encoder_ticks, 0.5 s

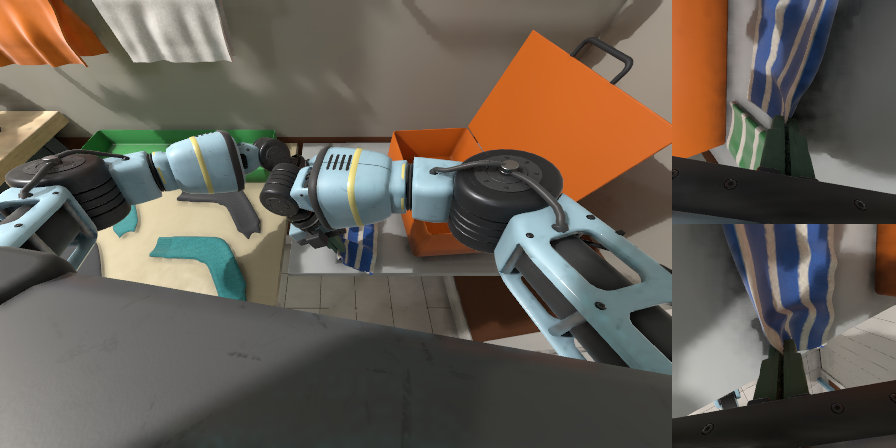R joints 108 -13 -106 72 86 -102 77, 419 44 823, -2 -47 -88, 17 -87 46, 2. L joints 96 36 -90 84 102 -39 -134, 588 80 822, 20 -66 -72, -13 72 -69, 2. Torso joints 414. Base. Head 9 57. Camera 179 11 1306, 53 9 -84, 16 -99 0
3274,1904,843,2871,3025,884,2928,2,3145,2461,1020,3004,3206,1607,526,2,414,0,0,2048,2153,2701

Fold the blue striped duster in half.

3253,1861,828,2820,3006,890,2923,0,3066,2492,1084,2985,3285,1626,390,0,414,0,0,2048,2153,2700
